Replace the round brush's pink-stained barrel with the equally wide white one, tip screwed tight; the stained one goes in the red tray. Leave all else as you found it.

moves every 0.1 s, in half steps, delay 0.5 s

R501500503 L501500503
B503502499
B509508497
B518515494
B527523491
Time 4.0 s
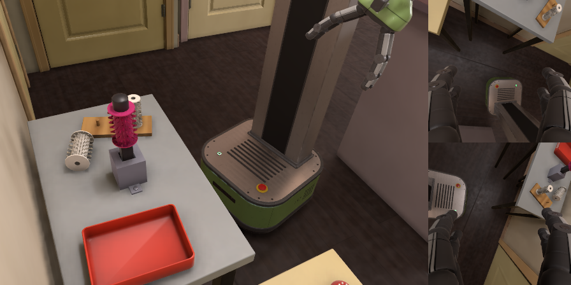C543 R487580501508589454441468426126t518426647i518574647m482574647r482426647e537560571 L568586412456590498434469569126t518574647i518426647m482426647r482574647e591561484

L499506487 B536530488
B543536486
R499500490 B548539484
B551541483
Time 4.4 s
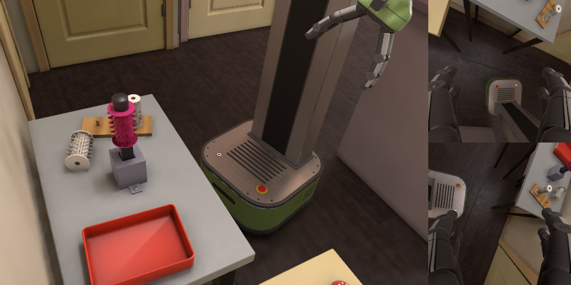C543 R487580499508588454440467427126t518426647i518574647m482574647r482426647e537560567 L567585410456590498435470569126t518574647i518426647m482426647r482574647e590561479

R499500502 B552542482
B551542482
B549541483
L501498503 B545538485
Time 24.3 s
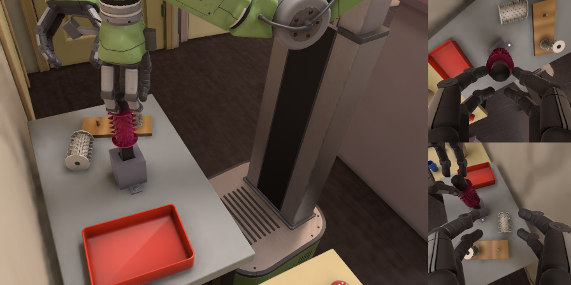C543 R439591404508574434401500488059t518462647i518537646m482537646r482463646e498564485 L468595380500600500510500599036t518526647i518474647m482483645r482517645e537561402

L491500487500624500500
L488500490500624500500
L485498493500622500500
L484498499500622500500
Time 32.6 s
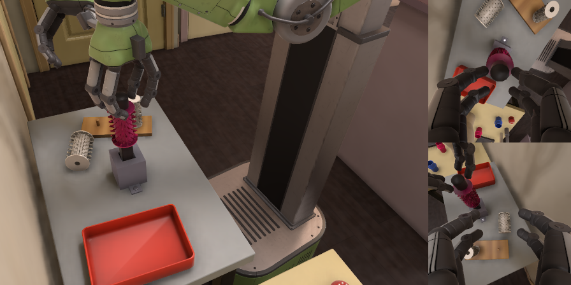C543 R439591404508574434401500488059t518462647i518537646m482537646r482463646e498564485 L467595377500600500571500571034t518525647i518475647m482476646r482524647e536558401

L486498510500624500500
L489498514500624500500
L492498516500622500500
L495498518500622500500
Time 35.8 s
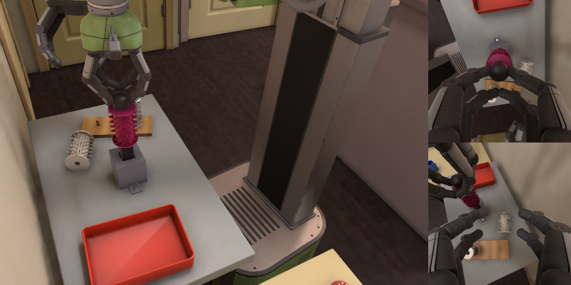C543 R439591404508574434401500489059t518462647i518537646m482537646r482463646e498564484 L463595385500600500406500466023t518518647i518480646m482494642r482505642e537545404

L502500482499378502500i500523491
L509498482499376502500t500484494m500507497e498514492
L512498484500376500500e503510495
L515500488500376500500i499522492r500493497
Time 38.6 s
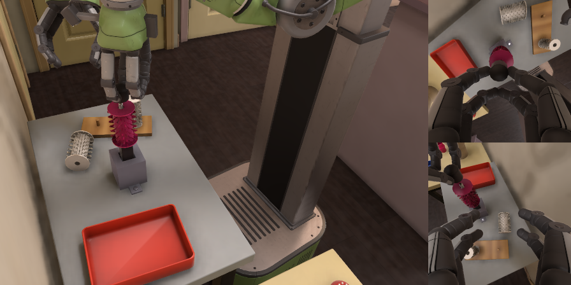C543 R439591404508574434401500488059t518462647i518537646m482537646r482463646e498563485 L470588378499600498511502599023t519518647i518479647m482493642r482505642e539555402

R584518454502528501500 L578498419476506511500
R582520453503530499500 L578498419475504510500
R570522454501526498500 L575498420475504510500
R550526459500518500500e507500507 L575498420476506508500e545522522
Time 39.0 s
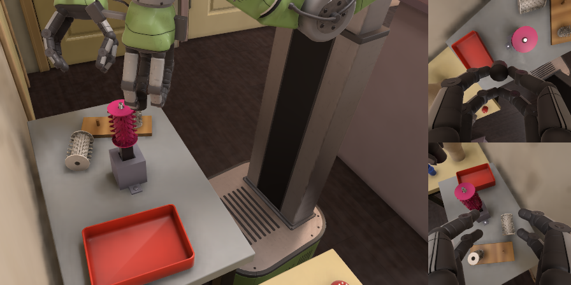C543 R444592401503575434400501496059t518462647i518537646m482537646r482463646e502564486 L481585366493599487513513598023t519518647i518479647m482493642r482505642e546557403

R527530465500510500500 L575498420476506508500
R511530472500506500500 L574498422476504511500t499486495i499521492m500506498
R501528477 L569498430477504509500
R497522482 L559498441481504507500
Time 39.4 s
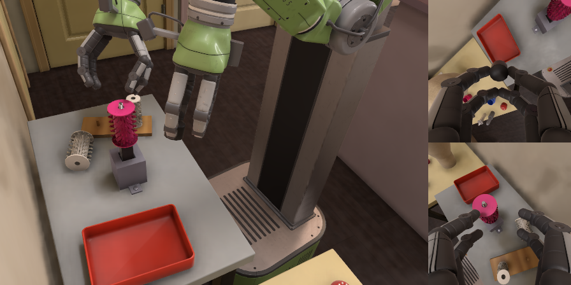C543 R460597391490576436401501517059t518462647i518537646m482537646r482463646e511566491 L497584349485595471515531594023t519518647i518479647m482493642r482505642e559564405

R498514489 L543498456485502505500
R499510494 L527498472491502503500i499521492r500495498
L514498490t501487495i499520492m500505497r500496498
L504498500497500501500i499520492
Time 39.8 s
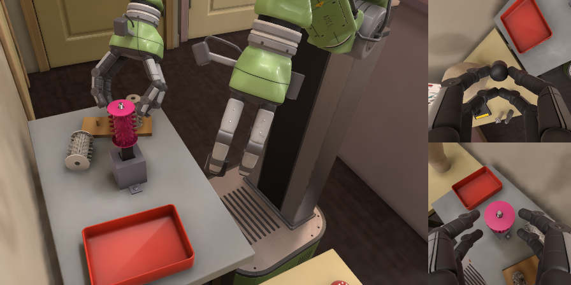C543 R465603384485577438403501524059t518462647i518537646m482537646r482463646e511567490 L512584331476587457516547587023t519518647i518479647m482493643r482505642e567569410

R501500503 L501498503i499520493m500504498r500496498
Rt500503500i500497500m500497500r500503500 Li499520492m500505498r500495498
Rt500509500i500492500m500492500r500508500 Lt499486495i499522491m500506497r500494497
Rt500512500i500488500m500488500r500512500
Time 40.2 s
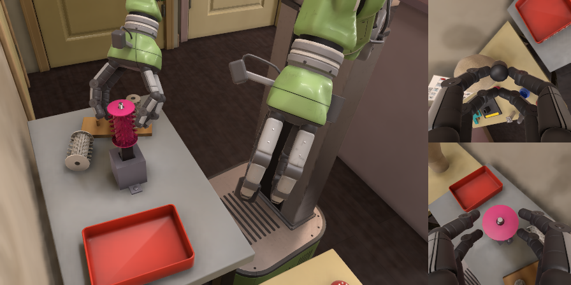C543 R464606381485577437403501524059t518462647i518537646m482537646r482463646e510567488 L520584322472582450516555582023t518518647i518479647m482493643r482505643e569571412

Rt500512500i500488500m500488500r500512500
Rt500512500i500488500m500488500r500512500
Rt500502499i500497499m500496499r500503499
Rt500507497i500490496m500488496r500510496
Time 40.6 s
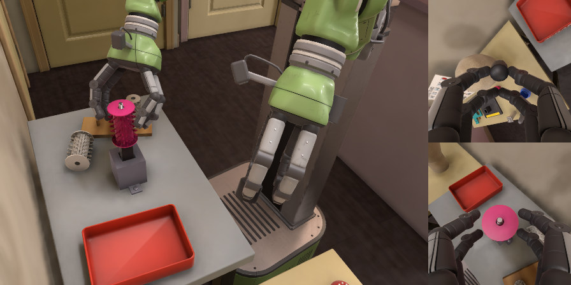C543 R464606381485576437403501524056t518464647i518536646m482536646r482464646e510567488 L520584322472582450516556582023t519518647i518480647m482493643r482505642e569571413

Rt500511495i500483494m500481493r500516494
Rt500511496i500485495m500482494
Rm500483495
Li499521492
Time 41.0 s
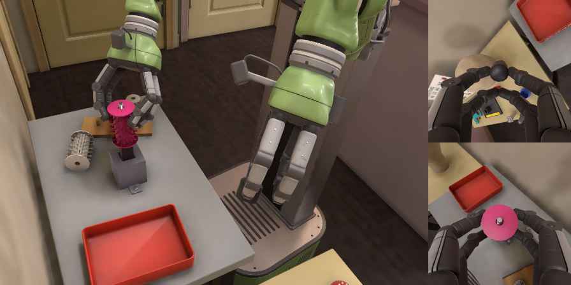C543 R464606381485576437403500524035t519475648i518526647m482528648r482474647e510567488 L520584322472582450516556582023t518519647i518480646m482493642r482505642e569571413

Li499521492
Li499521492
R502496501 Li499521492
R502488501 Li499521492
R502478501 Li498521492
R501460503e498500496 Li498521492e500498500
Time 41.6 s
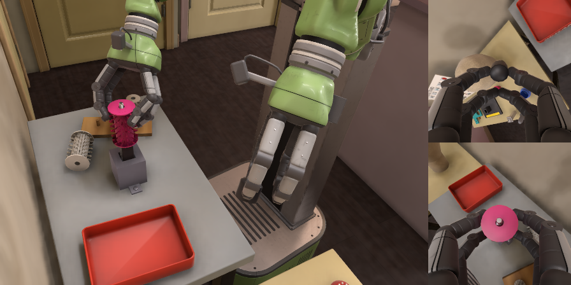C543 R464606381485577438403500524034t519476646i518525646m482527646r482474646e510567488 L520584322472582450516556582023t518519647i518480646m482493642r482505642e569571413

R501444503 Li498521492
R502432501t500511497i500483495m500481494r500517495 Li498521492
R502428501i500482494m500480493r500518494 Lt501486495i498521492
R502430501 Li498521492
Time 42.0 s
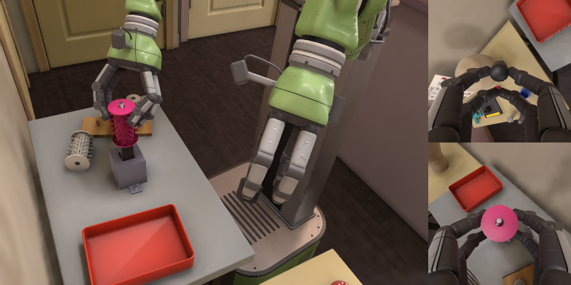C543 R464606381485577438403500524033t519476646i518525646m482527646r482474646e510567488 L520584322472582450516556582023t518519647i518480646m482493642r482505642e569571413

R499438502 Li498521492
R501454503 Li498521492
R501470503 Li498521492
R502484501 Li498521492
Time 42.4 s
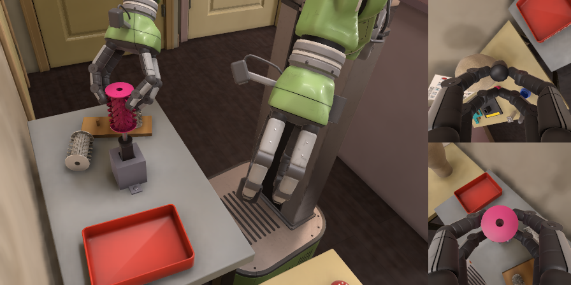C543 R464595381485577437403500524033t519476646i518525646m482526646r482474646e509566486 L520584323472582450516556582023t518519647i518480646m482493642r482505642e569571413

Li498521492
Li498521492
Li498521492m500506498
R502498501 Li498521492
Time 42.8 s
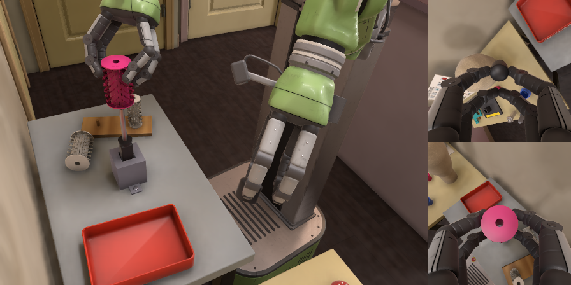C543 R464583381485576437403500524033t519476646i518525646m482526646r482474646e508563484 L520584322472582450516556582023t519519647i518480646m482493642r482505642e569571413

R504500493 Li498521492
R507500481500502500500 Li498521492
R512502460 Li499521492r500495498
R516508441502504501500 Li499520492m500505498
R519520429502506501500 Lt499487495i499520492r500496498
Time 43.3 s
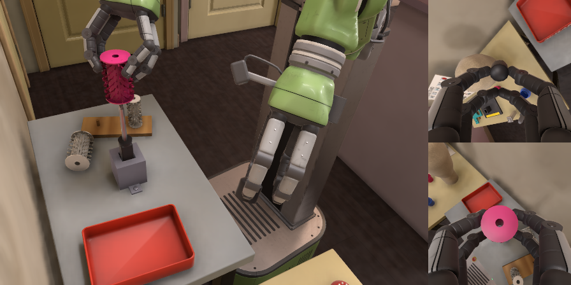C543 R464581381485577437403501524033t519476646i518525646m482526646r482474646e508562483 L520584322472582450516556582023t519519647i518480646m482493643r482505642e569571413

R523534424502506501500 Li499520492
R521550426502506501500 Li499520493
R520564432502506501500 Li499520493
R519574436500506500500 Li499520492
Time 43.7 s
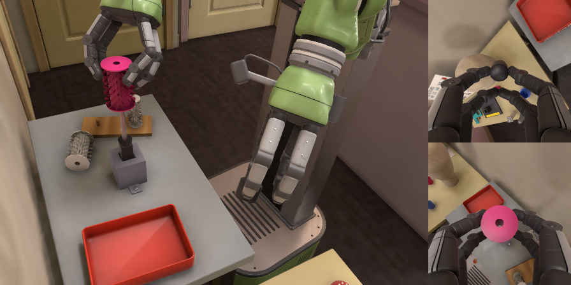C543 R466582375484577438403500525033t519476646i518525646m482526646r482474646e507562480 L520584323472582450516556582023t519519647i518480646m482493643r482505642e569571413

R518578438500506500500 Li499520492
R517580440502506501500 Li499520492
R516580441502508501500 Li499520492
R516582449 Li498520492r500495498
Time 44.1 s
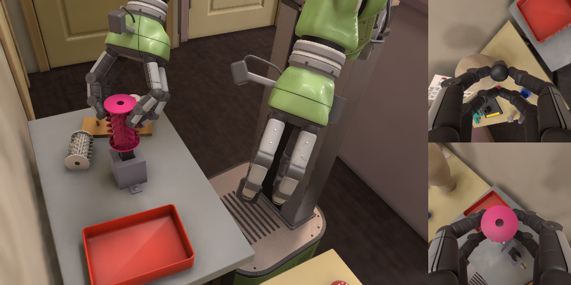C543 R470590358481578441404499530033t519476646i518525646m482526646r482474646e505561469 L520584322472582450516556582023t518519647i518480646m482493643r482505642e569571413

R515584458500504500500 Li498520492
R508582472 Li498520492
R505572484500502500500 Li498520492
R502556497 Li498520492
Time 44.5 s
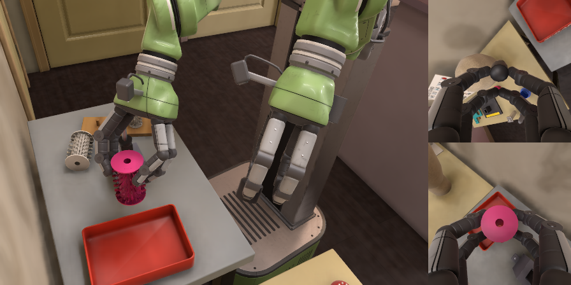C543 R474609343477579443406498535033t519476646i518525646m482526646r482474646e505560454 L520584322472582450516556582023t518519647i518480646m482493643r482505642e569571413

R502538501 Li498520492
R501522506 Li498520492
R500512504t500508497i500487496m500485495r500514496 Li498520492
Rt500503499i500496499m500495499r500505499 Li498520492
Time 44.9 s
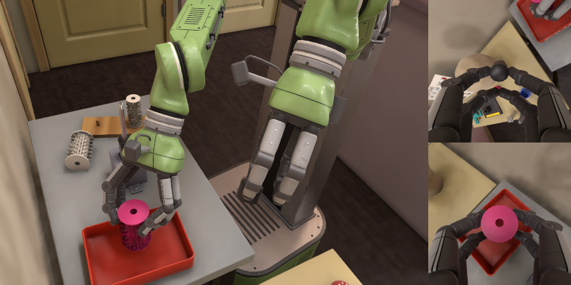C543 R476625336476580444407498537033t519476646i518525646m482526646r482474646e504559446 L520584322472582450516556582023t518519647i518480646m482493643r482505643e569571413

Rt500499500i500501500m500501500r500499500 Li498520492
R501502503t500499500i500501500m500501500r500499500 Li498520492
Rt500498500i500501500m500501500r500498500 Li498520492
Rt500497500i500502500m500502500r500498500 Li498520492
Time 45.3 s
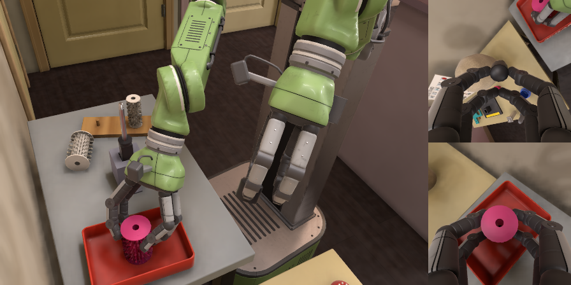C543 R476632335476579444407498537033t519476646i518525646m482526646r482474646e504558443 L520584322472582450516556582023t518519647i518480646m482493643r482505643e569571413

Rt500493500i500506500m500505500r500494500 Li498520492
Rt500492500i500508500m500507500r500492500 Li498520492
Rr500494500 Li498520492
Li498520492
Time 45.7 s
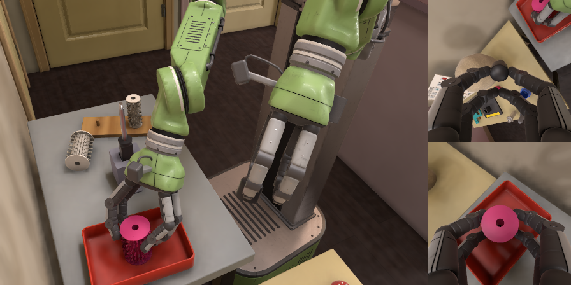C543 R476632335476579444407498537037t519474646i518527646m482528646r482473646e504558443 L520584322472582450516556582023t518519647i518480646m482493643r482505643e569571413

Li498520492
Rt500499501r500499501 Li498520492
R501498503 Li497520492
Li497520492
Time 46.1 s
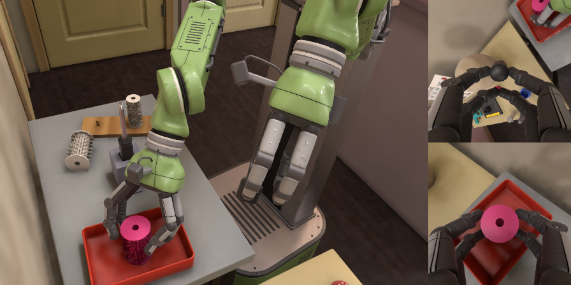C543 R476633335476580444407498537052t519466646i518534646m482534646r482466646e504558443 L520584322472582450516556582023t518519647i518480646m482493643r482505643e569571413

Li497520492
Li497520492
Li497520492
R500498504 Li497520492
Lt501487495i497520492
Li497520492
Li497520492
Li497520492
Li497520492
R501494506 Li497520492
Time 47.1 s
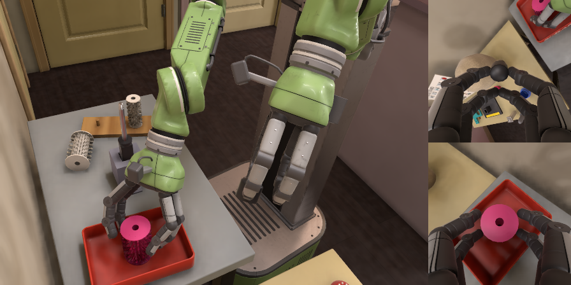C543 R476633336476580444407498537055t519464647i518535646m482535646r482464647e504559443 L520584322472582450516556582023t518519647i518480646m482493643r482505643e569571413

R502486508 Li497520492
R506476513 Li497520492
R507460519 Li497520492
R506448528i500500501r500501500 Li497520492
R499436535500498500500 Li498520492
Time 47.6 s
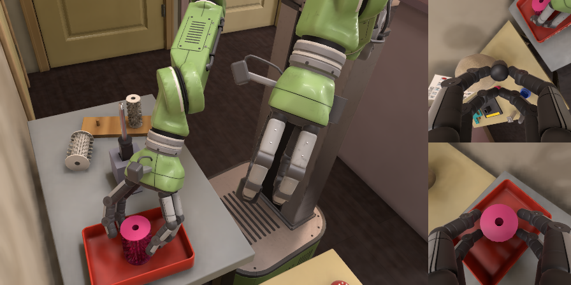C543 R476633336476580444407498537055t519464647i518535646m482535646r482464647e504559443 L520584322472582450516556582023t519519647i518480646m482493643r482505643e569571413

R485430542500494500500 Li498520492
R471426548498492499500 Li498520492
R458424554498490499500 Li498520492
R447424556500488500500e484504540 Li498520492e500498500
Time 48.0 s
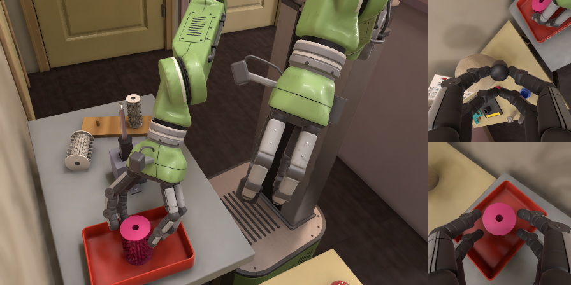C543 R477626339476580444407498537055t519464647i518535646m482536646r482464647e505561449 L520584322472582450516555582023t519519647i518480646m482493643r482505643e569571413

R444422557500486500500 Li498520492
R444422557498486499500 Li498520492
R443424559498486499500 Li498520492
R443426559500486500500 Li498520492
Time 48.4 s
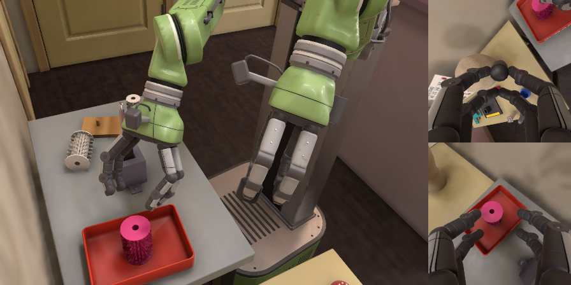C543 R474614346478579443406499534055t519464647i518535647m482536646r482465647e505562457 L520584322472582450516556582023t519519647i518480646m482493643r482505643e569571413

R445440560500486500500 Li498520492
R449462560498486499500 Li498520492
R454496563498486499500 Li498520492
R461530565497488501500 Li498520492
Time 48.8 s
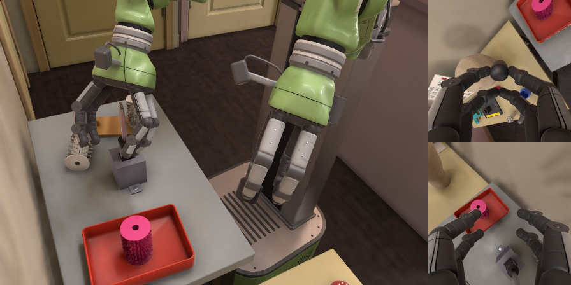C543 R463598358484579440403499525055t519464647i518535647m482536646r482465647e502562466 L520584322472582450516556582023t519519647i518480646m482493643r482505643e569571413

R467560567498488499500 Li498520492
R470574569498486499500 Lt499487496i498520492
R470580569497486501500 Li498520492
R472582570497488501500 Li499520492
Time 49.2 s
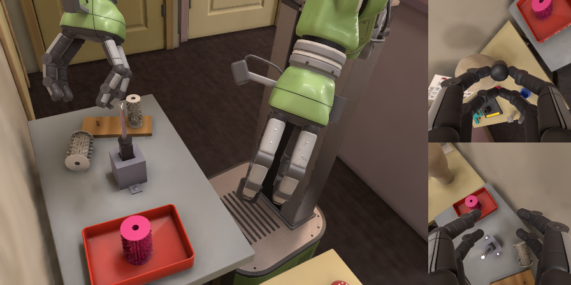C543 R452586370491578438401500515055t519464647i518535647m482536646r482465647e498560470 L520584322472582450516556582023t519519647i518480646m482493643r482505643e569571413

R471582567497488501500 Li499519492m500504498r500496498
R471582567497488501500 Lt500488495i499518493m500503498r500497498
R473576564497488501500 Lt500488496i498517494m500502499r500498499
R478566557497490501500 Lt500489496i498516494r500499499
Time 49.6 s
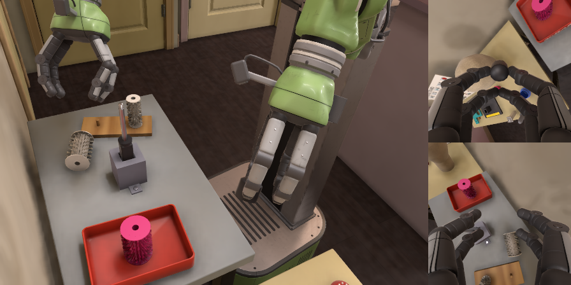C543 R444598385498577436400501503055t519464647i518535647m482536646r482465647e499565480 L520584323472582450516556582023t519519647i518480646m482493643r482505643e569571413

R484552544497492501500 Lt500487495i498519493m500504498r500496498
R491534530499494502500 Li498519493m500505498
R495518516 Lt500486495i498520492r500495498
R498506506 Li498520492m500505498
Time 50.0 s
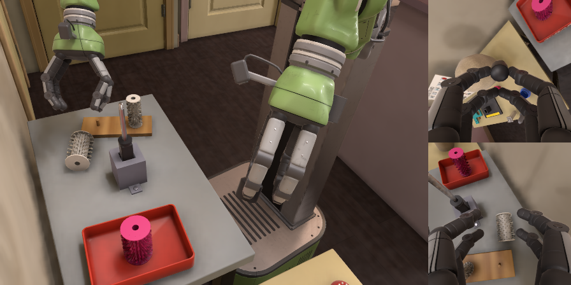C543 R438614397504576435400501495055t519464647i518535647m482536646r482465647e499568483 L520584323472582450516556582023t518519648i518480646m482493643r482505642e569571413

R501500503500500500500 Li498520492
Li498520492
Li498520492
R501502498 Li498520492
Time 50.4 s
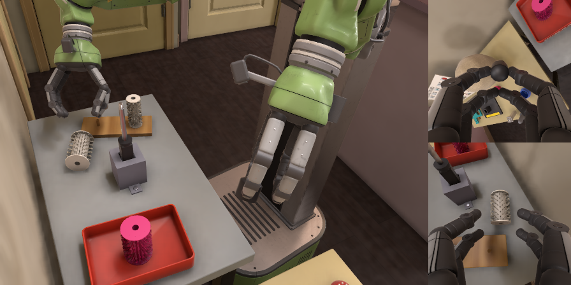C543 R434626407508574433401500488055t519464647i518535647m482536646r482465647e497570485 L520584323472582450516556582023t518519647i518480646m482493642r482506642e569571413

R503510492500502500500 Li498520492
R504520483 Li498520492
R506530475500502500500 Li498519492
R504532472 Li498519493
R504534472500502500500 Li498519493
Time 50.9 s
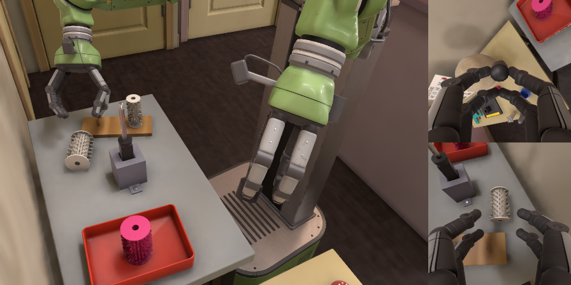C543 R434626408508574433401500488055t519464647i518535647m482536646r482465647e497570485 L520584323472582450516556582023t518519647i518480646m482493642r482505642e569571413

R503528473 Li498519493
R505526477 Li498519492
R505520482 Li498519492
R503512488 Li498519493m500504498
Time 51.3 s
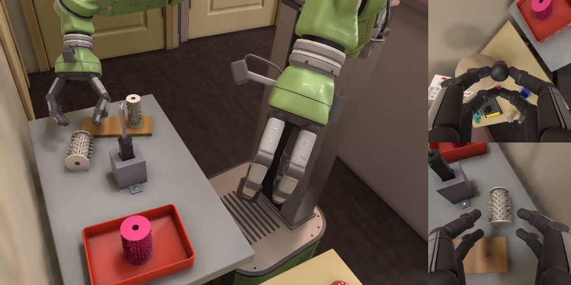C543 R434630404507574433401500489055t519464647i518535647m482536646r482465647e496570484 L520584323472582450516556582023t518519647i518480646m482493642r482505642e569571413

R502506494 Li498519493
Li498519493
Li498520493
Rt499503500i500497500m500497500r500503500 Li498520493
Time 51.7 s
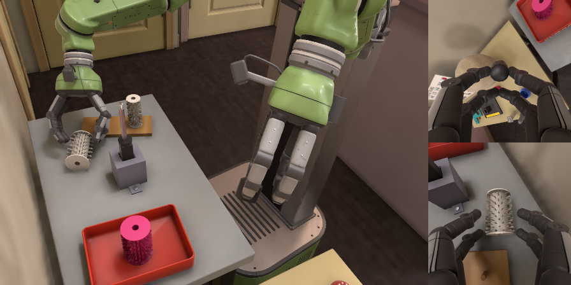C543 R435637398507574433401501490055t519464647i518535647m482536646r482465647e493571481 L520584323472582450516556582023t518519647i518480646m482493642r482505642e569571413

Rt499509500i500491500m500492500r500509500 Li498520492
Rt500512500i500488500m500488500r500512500 Li498520492
Rt500513500i500487500m500488500r500513500 Li498519492
Rt500502499i500498499m500499499r500502499 Li498519492r500496498
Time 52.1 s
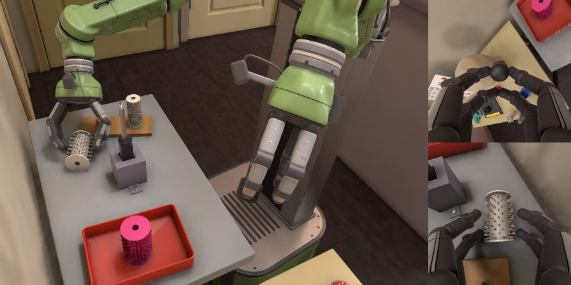C543 R435639396507574433400500490055t519464647i518535647m482536646r482465647e492571480 L520584323472582450516556582023t518519647i518480646m482493642r482505642e569571413

Rt500504498i500493497m500491497r500509497 Li498519493
Rt500508496i500486495m500484495r500515494 Li498519493
Ri500487496 Li498519493
Rm500486497r500514496 Li497519493
Li497519493
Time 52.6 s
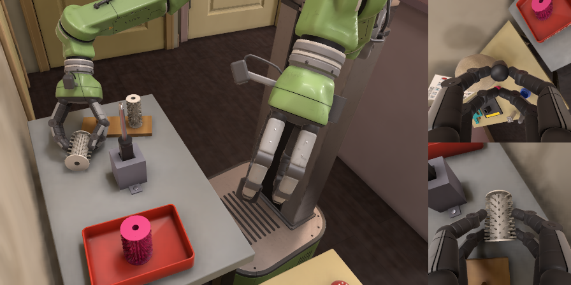C543 R435639396507574433400500490036t518474647i518526647m482529647r482472648e492571480 L520584323472582450516556582023t518519647i518480646m482493642r482505642e569571413

Li497519493
Li497519493
Li497519493
Li497519493
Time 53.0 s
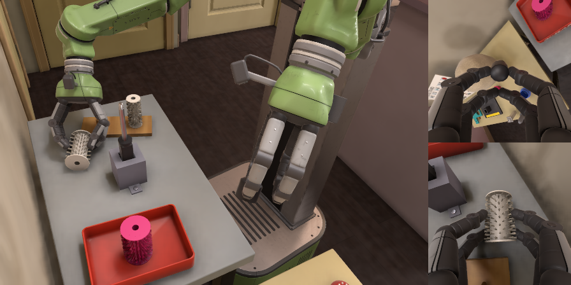C543 R435639396507574433400500490034t518475646i518525646m482528646r482473646e492571480 L520584323472582450516556582023t518519647i518480646m482493642r482505642e569571413

Li497519493
R502500501 Li497519493
Li497519493
Li497519493
Li497519493
Li497519493
Li497519493
R502496501 Li497519493
R502488501 Li497519493
R502474501 Li497519493
R500458500499500502500 Li497519493
R503446499500494507500 Li497519493
R506440499499486516500t500509498i500486496m500483496r500515496 Li497519493
R511436498498476529500t500510497i500484495m500481495r500517495 Li497519493
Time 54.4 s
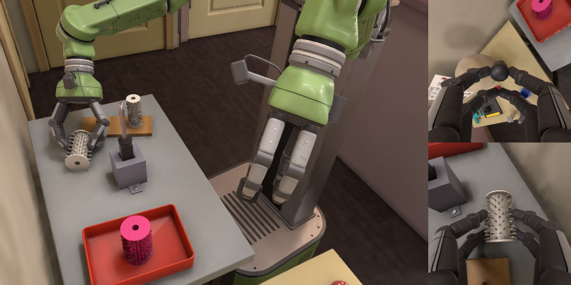C543 R435639396507574433400500490034t518475646i518525646m482528646r482474646e492571480 L520584323472582450516556582023t518519647i518480646m482493642r482505642e569571413

R516436494496464543500t500511497i500482494m500479494r500519494 Li497519493
R520440491497452553500m500480494 Li497519493
R521442490499446561500 Li497519493
R521440490499446564500 Li497519493
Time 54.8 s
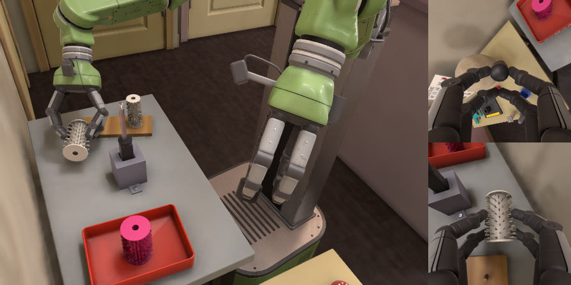C543 R436630396506574434401496487034t518475646i518525646m482528646r482474646e494570481 L520584323472582450516556582023t518519647i518480646m482493642r482505642e569571413

R523440491501446565500 Li497519493
R522442492504446564500 Li497519493
R522442492505444563500 Li497519493
R523442491507444564500 Li497519493
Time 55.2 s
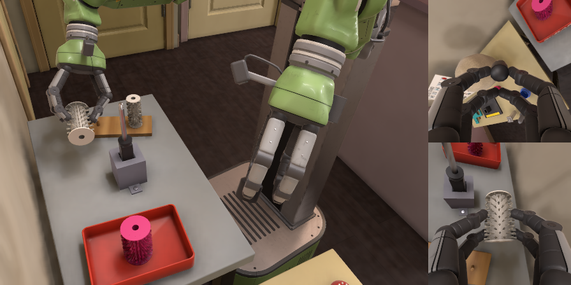C543 R439615394499574433419460457033t519475646i518524646m482528646r482473646e501570484 L520584323472582450516556582023t518519647i518480646m482493642r482505642e569571413

R523442491508446565500 Li497519493
R523442491509446563500 Li496519493
R523440491512446562500 Li496519493
R525442490514448564500 Li496519493
